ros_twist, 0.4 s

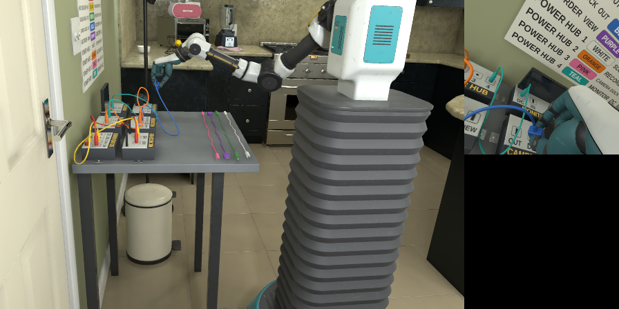R 601 -484 1013, 23 -5 -97, 94 -24 24, 0, tips 17 37 123, 17 58 125, 7 45 63, -10 43 56, -22 42 51. Base. Camera 589 1214 1338, -17 -92 -34, -99 16 6

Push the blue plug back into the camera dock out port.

twist: {linear: {x: 0.016, y: -0.020, z: 0.007}, angular: {x: 0.36, y: -0.09, z: -0.60}}
gripper: {position: 0.000}
thumb: {thumb_x: 0.000, thumb_y: 0.000, thumb_z: 0.000}
index: {index_x: 0.000, index_y: 0.000, index_z: 0.000}
middle: {middle_x: 0.000, middle_y: 0.000, middle_z: 0.000}
ring: {ring_x: 0.000, ring_y: 0.000, ring_z: 0.000}
little: {little_x: 0.000, little_y: 0.000, little_z: 0.000}
cmd_vel: {linear: {x: 0.000, y: 0.000}, angular: {z: 0.000}}
